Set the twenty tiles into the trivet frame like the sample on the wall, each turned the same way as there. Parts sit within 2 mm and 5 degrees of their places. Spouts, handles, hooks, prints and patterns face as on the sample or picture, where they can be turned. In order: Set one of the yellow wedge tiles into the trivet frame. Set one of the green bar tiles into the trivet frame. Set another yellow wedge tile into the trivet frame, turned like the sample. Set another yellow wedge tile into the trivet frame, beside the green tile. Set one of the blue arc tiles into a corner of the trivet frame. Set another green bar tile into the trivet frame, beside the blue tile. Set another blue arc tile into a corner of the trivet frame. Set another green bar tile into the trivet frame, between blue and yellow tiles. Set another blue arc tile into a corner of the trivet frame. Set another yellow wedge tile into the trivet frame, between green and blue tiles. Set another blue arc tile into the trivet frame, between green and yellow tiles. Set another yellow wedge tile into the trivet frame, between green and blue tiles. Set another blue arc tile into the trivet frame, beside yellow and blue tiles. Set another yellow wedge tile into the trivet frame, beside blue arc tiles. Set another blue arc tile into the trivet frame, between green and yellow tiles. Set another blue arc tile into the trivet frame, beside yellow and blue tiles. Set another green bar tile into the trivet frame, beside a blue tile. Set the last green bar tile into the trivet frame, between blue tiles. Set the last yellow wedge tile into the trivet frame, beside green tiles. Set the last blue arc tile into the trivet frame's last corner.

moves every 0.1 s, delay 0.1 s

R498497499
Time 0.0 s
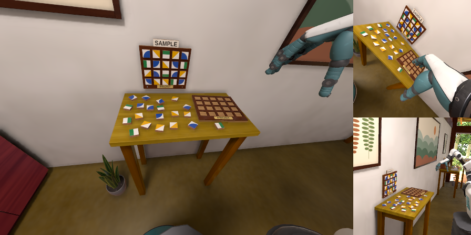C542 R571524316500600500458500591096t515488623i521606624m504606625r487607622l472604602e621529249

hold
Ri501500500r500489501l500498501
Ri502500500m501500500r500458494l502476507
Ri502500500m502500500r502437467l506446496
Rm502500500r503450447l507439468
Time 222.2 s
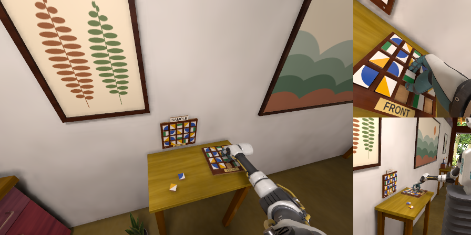C531 R589676396500600500488500599039t514520624i524574625m507573625r490543556l478542551e584613293

Rm501503501
R499492499
R499482499m501504501
R494478497500497500500t500498500i500502500m500503500r500499501l500499501
R485481492500492500500t501498500m499501499r500499502l500498504
R472487484500487500500t501498500i500502500r500498506l500499503
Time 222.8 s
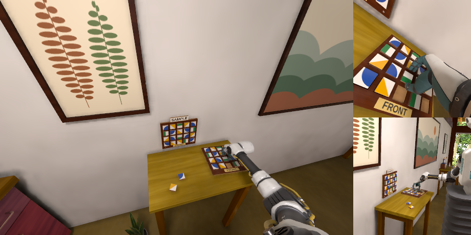C531 R588671396500600500487500599042t514519624i524575625m508577626r490543556l478541551e587611292

R460490478500484500500r500499504l501498503
R451493474500483500500r500499507l501498503
R448496472500482500500l501499503
R447498472499482501500
R447499472499482501500l501500502
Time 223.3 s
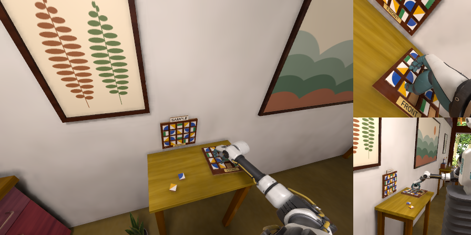C531 R569667386501600501462500592044t515517624i524576625m507577625r490540564l478538557e592611285

R447499473500483500500
R448499473500483500500l500500501
R448499473500482500500l500501501
R448499473499482501500
R447498473499482501500
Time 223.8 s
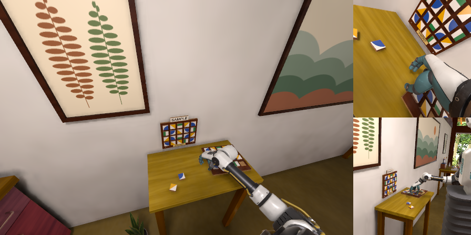C531 R544667373501600501436500577044t515517624i524577625m507577625r490541566l478539559e587619280

R447498473500482500500
R447498472500482500500
R447499472500482500500
R448499473500483500500
R448502473500483500500
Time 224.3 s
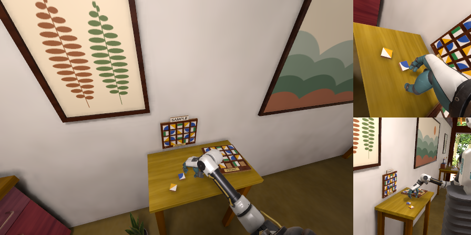C531 R518667359500600501416500554044t515517624i524577625m507577625r490541566l479539560e570632276

R451506475500482500500
R458513478499482500500
R469516484499485500500
R480514489500489500500
R490508494500494500500
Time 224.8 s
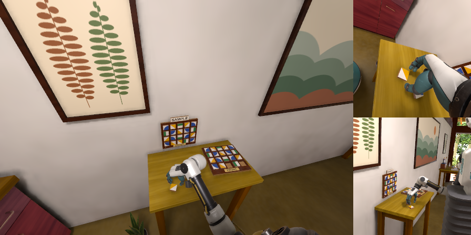C531 R496673348500600500403500525044t515517624i524577625m507577625r490541566l479539560e544640271

R496503497500497500500
hold
hold
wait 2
R500499500
hold
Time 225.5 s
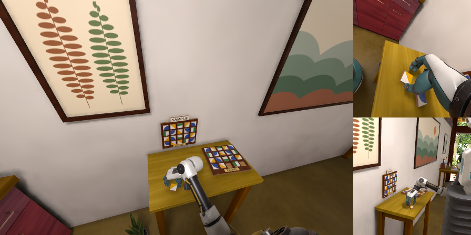C531 R494674347500600500402500521044t515517624i524577625m507577625r490541566l479539560e543640271

hold
R500499500
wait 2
R499506499
R499513499
R499513499t500505500i500497500m499498500l500500499
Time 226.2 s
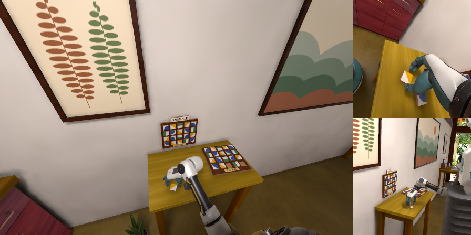C531 R495675347500600500402500521044t515517624i524577625m507577625r490541566l479539560e543640271

R499508500i500495500m499495500l501500500
Ri500495500m500495500
R499501499t500504500i500495500m500495500
Rt500499500i500499500m500495500
Rt500503500i500498500m500499500
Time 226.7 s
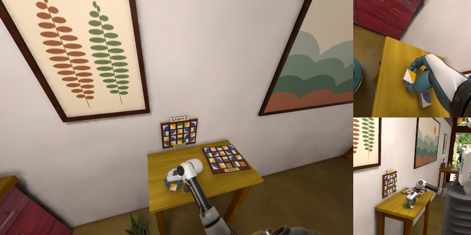C531 R495679347500600500402500521035t515522625i524572626m506572625r490541566l479539559e543640270

Rt501509498i499496499m500498499r500500498l500500498
Rt501515496i499494498m500496498r500500497
Ri499494498m500495498l501500497
Rt501514497i499492498m500493498r500500497
Rr500500497l501501497
hold
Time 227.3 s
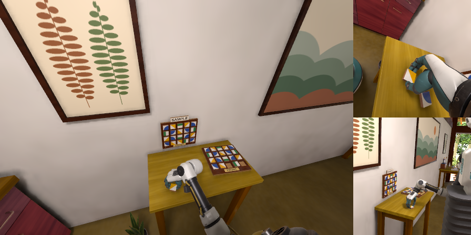C531 R495680347500600500402500521033t515523624i524571625m506571625r490540562l479539556e543640270

Rr500500497l500500498
Rl500500498
hold
Rr500501498l500501498
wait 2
R499488499r500501499l500501499
R501478500500501500500
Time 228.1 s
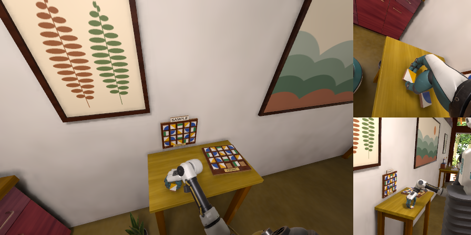C531 R495680347500600500402500521033t515523624i524571625m506571625r490541557l479541552e543640270

R507474503500505500500
R516478506500510500500r499501499
R530481511500514500500
R542483515500516500500
R550489518500517500500
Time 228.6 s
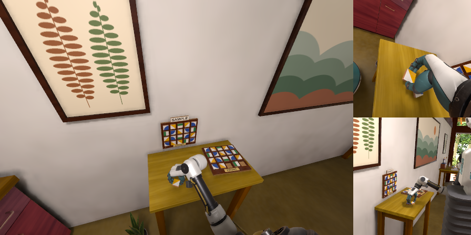C531 R501670350500600500406500533033t515523624i524571625m506571625r490542556l478542551e551639272

R552495519500518500500
R552498519500518500500
R551498519500517500500
R551499519500517500500
R552499520500517500500
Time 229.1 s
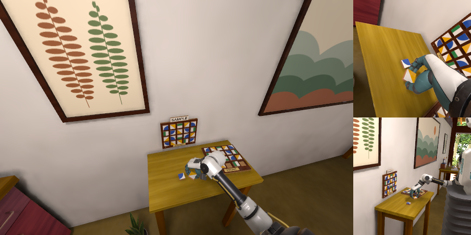C531 R529667360500600500421500561033t515523624i524571625m506571625r489542556l478542551e584623275

R552499520500518500500
R552498520500518499500
R552499520500517499500
R552499520501517500500
R552499519501517500500
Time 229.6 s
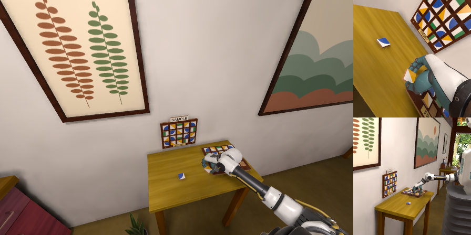C531 R552667369500600499440500580033t515523624i524571625m506571625r489542556l478542551e598610277

R551498519500517499500
R552499520500517499500
R551501520500518500500
R545506517500518500500
R538510514500517499500
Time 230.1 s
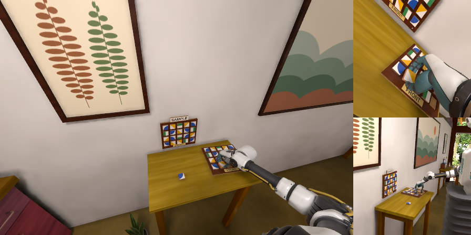C531 R578668379499600500466500594033t515523624i524571625m506571625r489542556l478542551e603600280

R526511509500513499500
R515507506501508499500
R506503502
hold
hold
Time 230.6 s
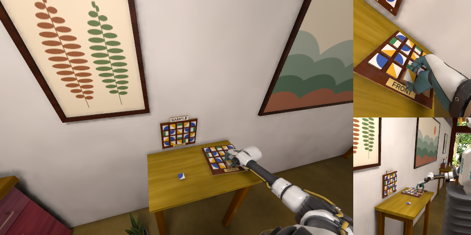C531 R591672384500600500485500599033t515523624i524571625m506571625r489542556l478542551e600604282

hold
hold
R499498499500501500500
R498498499
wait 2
R499498499
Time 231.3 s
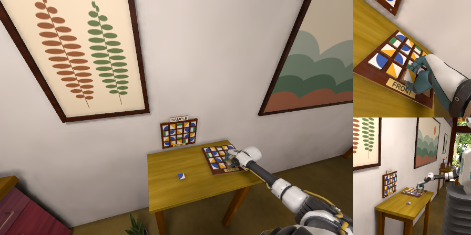C531 R590672384500600500486500599033t515523624i524571625m506571625r489542556l478542551e600604282

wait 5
R499503499
R499508499
R499509499i500493499m499493498
R499506499t501510498i500495499m499495498
Rt500504500i500498500m500498500
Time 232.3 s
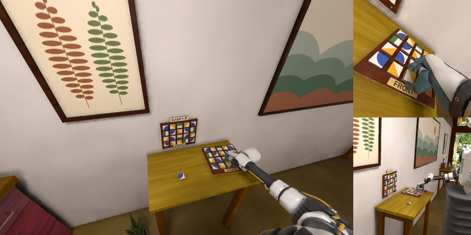C531 R591675384500600500486500599033t515523624i524571625m506571625r489542556l478542551e598607282

R499499498t500499500i500501500m501501500
Rt500498500i500503500m501503501
Rm500503500
hold
hold
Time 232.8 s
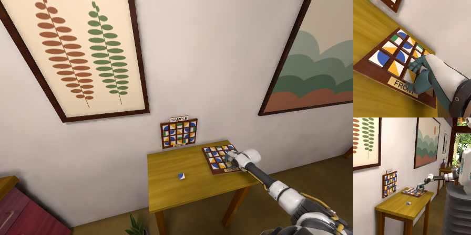C531 R591676384500600500486499599037t515521624i524573625m507573625r489542556l478542551e598607281

hold
R499487500
R498478499t500498500i500501500m500504501
R489477497500499500500t500497500i500502500r500499502l500499502
R476485493499498500500r501497503l500499503
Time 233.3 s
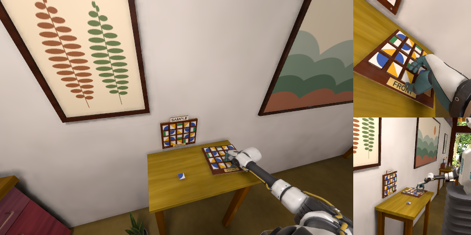C531 R591672384500600501486499599039t515520624i524574625m506575625r489542556l478542551e600604281

R460489490499498500500i500502500r500498506l501497504
R448492488500498500500r500499504l501499505
R442495486500497500500r500500503
R441497486500497500500t500499500r500500502l500500503
R441498487500497500500r500500502
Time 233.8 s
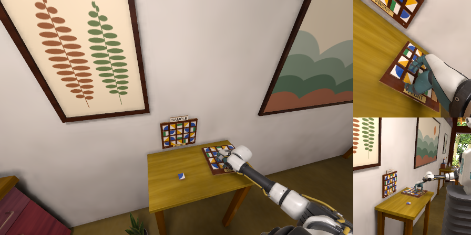C531 R571667379500600500483500598044t515518624i524577625m506577625r490540562l479539557e599608278

R441499487500498500500r500500502l500500502
R441499486500497500500r500500502
R441499486r500500502
R441499487500497500500
R441499487500497500500
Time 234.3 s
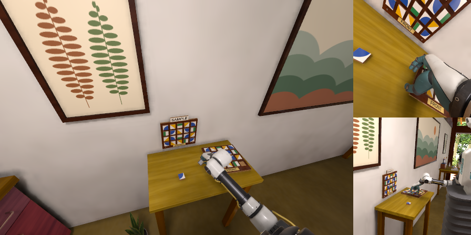C531 R543667372500600500478500598045t515517624i524577625m506577625r490540565l478539559e578628274

R441501486500497500500
R444503487500498500500
R449510488499498500500
R458515490500497500500
R472516493
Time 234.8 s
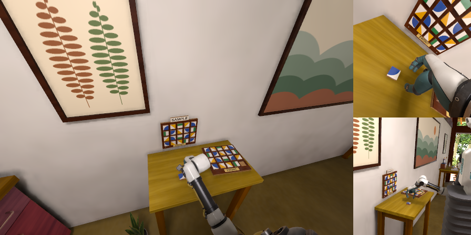C531 R516669366500600500474500597045t515517624i524577625m506577625r490540566l478539560e546640270

R483511496
R492505498
R497501498
hold
hold
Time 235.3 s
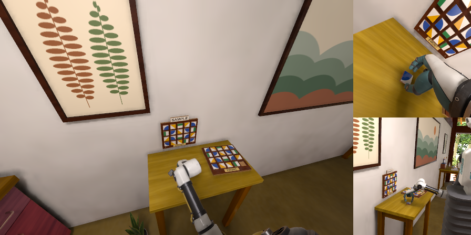C531 R508674365500600500472500596045t515517624i524577625m506577625r490540566l478539560e537641266

hold
hold
R500499500
hold
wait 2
R500506499
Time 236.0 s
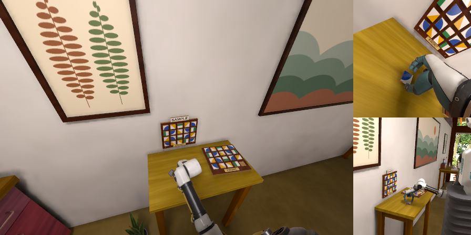C531 R508674365500600500472500596045t515517624i524577625m506577625r490540566l478539560e537641266

R500513499t500501500m500499500
R500513499t501505500i499498500m500497499r500500499l501500499
R499508500t500505500i500496500m500495500r500501500l501500500
R499503500t500504500i500496500m500495500
R499502499t500504500i500496500m500496500r500500501
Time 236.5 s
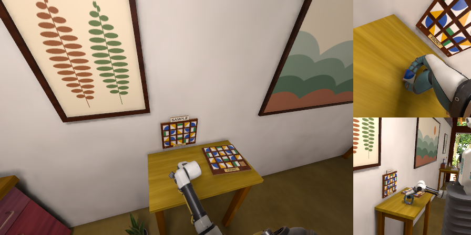C531 R508679365500600500472500596037t515521624i524574625m506573625r490540566l479539559e537641266

Rt500500501i500496500m500499500
Rt500499500i500496500
R499499499t500505499i500499500m500497499r500500499
Rt501512497i499498499m500495498r500500497l500500497
Rt501516497i499496499m500493498
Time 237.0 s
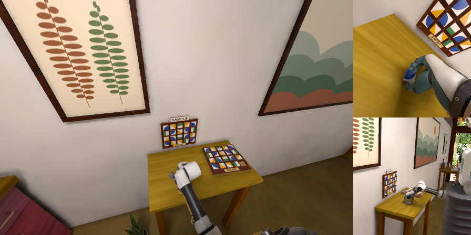C531 R508680365500600500472500596035t515521624i524571625m506571625r490540566l479539559e537641266

Rt501514497i499495499r500500497
Ri500493499m500493498r500500497l501500498
Rr500500497l501501498
Rr500500497l501501498
Ri499494499m499492498r500500497l500500498
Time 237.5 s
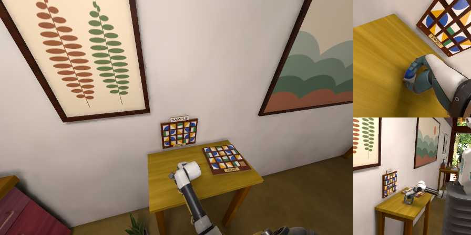C531 R508680365500600500472500596033t515523624i524571625m507571625r490540560l479540555e537641266

hold
Rr500501497l500500498
hold
hold
R500488499m500493498r499501499l500501499
R501478499
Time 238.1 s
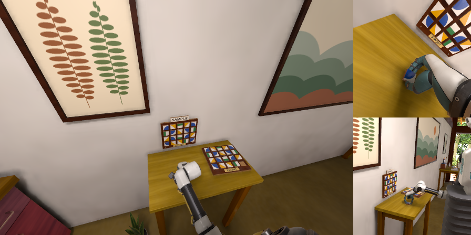C531 R508680365500600500472500596033t515523624i524571625m506571625r490541557l479540552e537641266

R508473501
R518476504499501500500r500502499l500501499
R535480507
R548483510500502500500
R556489511500502500500
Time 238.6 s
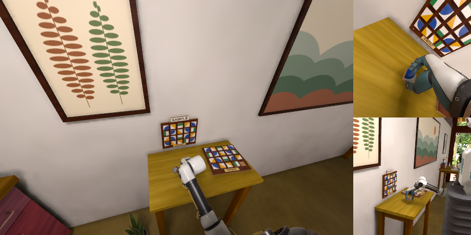C531 R515670366500600500473500596033t515523624i524571625m506571625r490543556l478542551e546640269

R558495512500502500500
R559498512500502500500
R558498512500502500500
R558498512500502500500
R559498512500502499500
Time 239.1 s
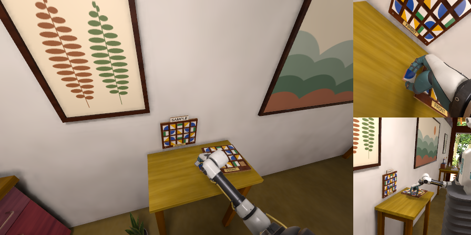C531 R543667372500600500476500597033t515523624i524571625m506571625r490543556l478542551e579627274

R558498512501502499500
R558498512501502500500
R559498512500502500500
R558498512500502500500
R559498513500502499500
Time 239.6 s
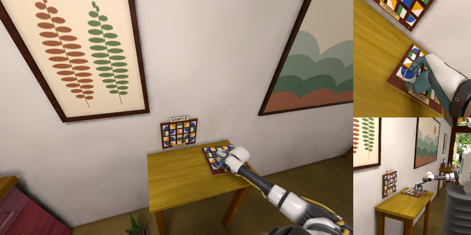C531 R575667379500600500480500598033t515523624i524571625m506571625r490543556l478542551e602602279

R559498513500502499500
R559499512500502500500
R558500511501502500500
R552504510501502499500
R543509508500502499500
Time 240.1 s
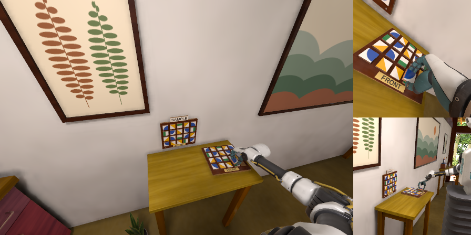C531 R602668385500600500483500599033t515523624i524571625m506571625r490543556l478542551e604595284

R528511505
R515508503500501500500
R506504501
hold
hold
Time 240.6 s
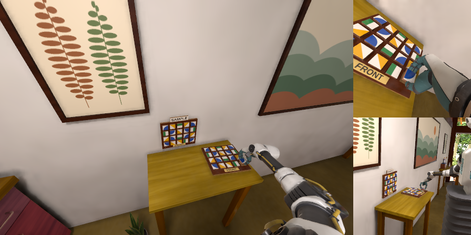C531 R616672388499600500485500599033t515523624i524571625m506571625r490543556l478542551e597600291

R499497498500500499500
hold
hold
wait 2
Rt499513497
hold
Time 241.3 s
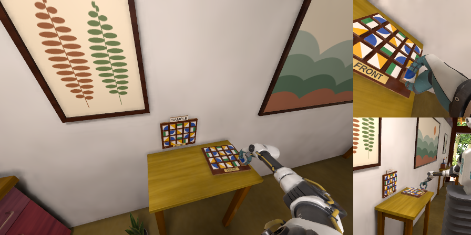C531 R616672388500600500485500599033t515523624i524571625m506571625r490543556l478542551e597600291

hold
hold
hold
R497497498
hold
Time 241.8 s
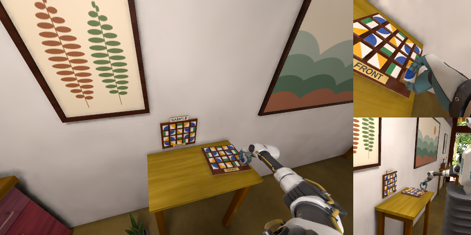C531 R616672388500600500485500599033t514523624i524571625m506571625r490543556l478542551e597600291

hold
Rt502513498
hold
hold
hold
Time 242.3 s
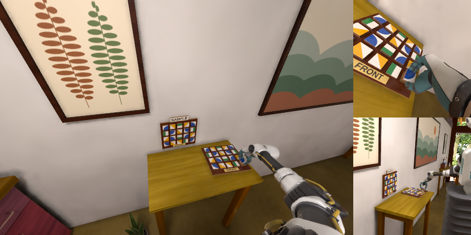C531 R616672388500600500485500599033t515523624i524571625m506571625r490543556l478542551e597600291

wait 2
R499502497
R499507497
R498509497
R498506498t501510498i500495499m500495499
Rt500503500i500498500m500498500
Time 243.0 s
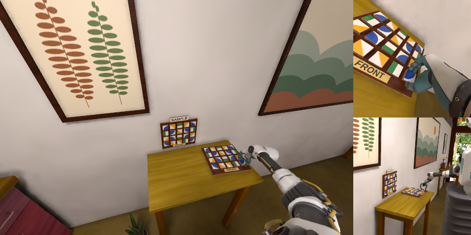C531 R616676388500600500485500599033t515523624i524571625m506571625r490543556l478542551e595602291

R499498498t500499500i500501500m500501500
Rt500497500i500504500m500504500
Rt500497500
Rm500503500
Rm500503500
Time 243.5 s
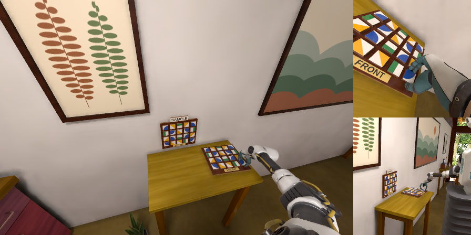C531 R616676387500600500485500599039t515519625i524574625m506573625r490543556l478542551e595602292

hold
R498491499m500503501
R499481499m500503501
R503475498500502500500t500490499i500510500m500511500r500499504l500498503
R511478497500506500500m500509500l500499503
R523477496500509500500r500498507l501498506
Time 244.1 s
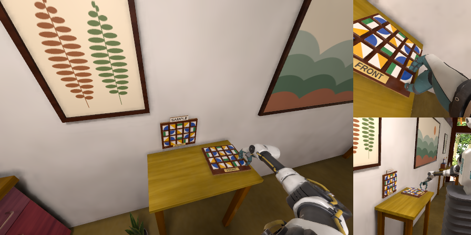C531 R617671387500600500486500599046t515517625i524577625m506578626r490543557l478542551e599598289

R534472495500511500500r500500504l501500503
R542467495500512500500r500501503l500500503
R544466495500512500500t500500501r500500502l500500502
R541468495500512500500
R536470495500512500500
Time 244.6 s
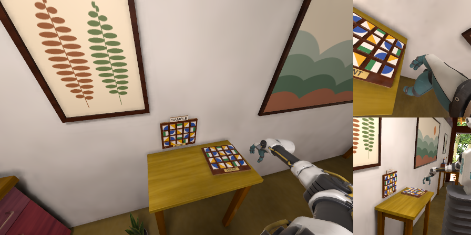C531 R634658386500600500504500600061t515508624i524584625m506585625r490542563l478540557e605587289

R528476495500511500500r500499501l500500501
R519482495500508500500
R509489496500505499500r500499501
R502494497500502499500r500500501l501499501
Rr500500501
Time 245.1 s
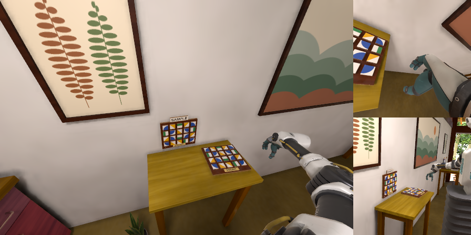C531 R647648385499600500519500598060t514509625i524584625m506585625r490540565l478540559e606582292

hold
R497498497
hold
hold
hold
